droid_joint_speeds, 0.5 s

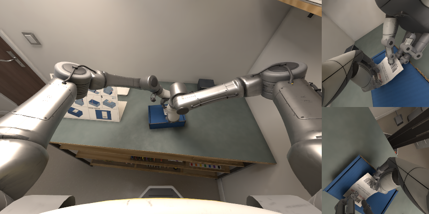R joints 75 42 -95 117 69 -61 -98, 565 -58 104, 61 23 -76, -76 -9 -64, 0, tips 17 43 134, 25 59 135, 7 60 135, -11 47 60. L joints 77 29 -103 66 -49 29 125, 640 -45 86, 0 1 -100, -19 98 2, 22, tips 15 -31 134, 25 -69 136, 7 -70 135, -11 -43 71. Torso joints 868. Base. Head 0 50. Camera 132 0 702, 63 0 -77, 0 -100 0

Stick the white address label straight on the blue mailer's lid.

[0.00, 0.00, 0.00, 0.01, 0.00, 0.00, 0.01, 0.81, -0.002, -0.017, 0.000, 0.002, 0.024, 0.000, -0.002, 0.017, 0.001, 0.000, -0.006, 0.019, 0.00, 0.00, 0.00, 0.01, 0.00, -0.01, 0.00, 0.74, 0.000, 0.000, 0.000, 0.002, -0.003, -0.002, -0.001, -0.002, 0.000, 0.000, 0.000, 0.000, 0.000, 0.000, 0.000, 0.000, 0.00, 0.00]
